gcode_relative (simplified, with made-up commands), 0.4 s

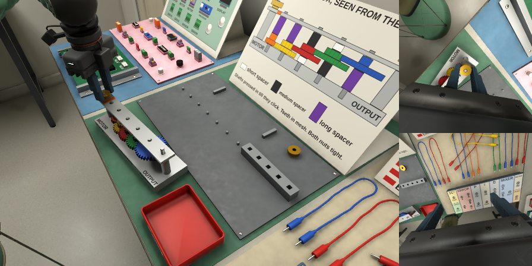R 659 -479 282, 0 0 -100, 0 -100 0, 110. L 491 167 92, 0 -1 -100, 83 56 0, 25. Camera 421 -437 485, 34 63 -70, 86 -51 -4

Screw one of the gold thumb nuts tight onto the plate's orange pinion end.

T1 G91 G1 X0.0 Y0.1 Z0.0
T2 G91 G1 X0.5 Y0.4 Z-0.1 A0.0 B0.0 C-2.5 S37.0
